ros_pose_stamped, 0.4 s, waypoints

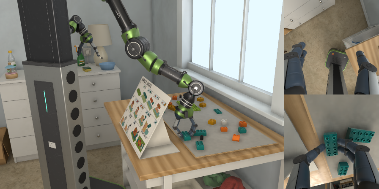R 89 -629 32, 5 -8 -100, 57 -82 9, 29, tips 0 -24 145, 12 22 147, -12 22 146. L 476 220 330, 19 10 -98, 19 -98 -6, 126, tips 0 75 145, 12 -74 147, -12 -74 147. Base. Camera -1102 -1009 634, 85 44 -30, 45 -89 -4
right_pose: {position: {x: 0.0893, y: -0.6290, z: 0.0324}, orientation: {x: 0.953, y: 0.298, z: 0.011, w: 0.046}}
right_gripper: {position: 0.0291}
right_thumb: {thumb_x: 0.0000, thumb_y: -0.0241, thumb_z: 0.1449}
right_index: {index_x: 0.0115, index_y: 0.0222, index_z: 0.1466}
right_middle: {middle_x: -0.0115, middle_y: 0.0220, middle_z: 0.1464}
left_pose: {position: {x: 0.4755, y: 0.2201, z: 0.3304}, orientation: {x: -0.990, y: -0.092, z: -0.098, w: 0.040}}
left_gripper: {position: 0.1261}
left_thumb: {thumb_x: 0.0000, thumb_y: 0.0751, thumb_z: 0.1454}
left_index: {index_x: 0.0115, index_y: -0.0741, index_z: 0.1465}
left_middle: {middle_x: -0.0115, middle_y: -0.0741, middle_z: 0.1465}
base: {forward: 0.0000, left: 0.0000, turn_left: 0.000}

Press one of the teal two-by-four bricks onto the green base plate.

right_pose: {position: {x: 0.0900, y: -0.6289, z: 0.0402}, orientation: {x: 0.953, y: 0.300, z: 0.011, w: 0.046}}
right_gripper: {position: 0.0106}
right_thumb: {thumb_x: 0.0000, thumb_y: 0.0077, thumb_z: 0.1294}
right_index: {index_x: 0.0115, index_y: -0.0033, index_z: 0.1361}
right_middle: {middle_x: -0.0115, middle_y: -0.0035, middle_z: 0.1359}
left_pose: {position: {x: 0.4755, y: 0.2200, z: 0.3305}, orientation: {x: -0.990, y: -0.092, z: -0.098, w: 0.039}}
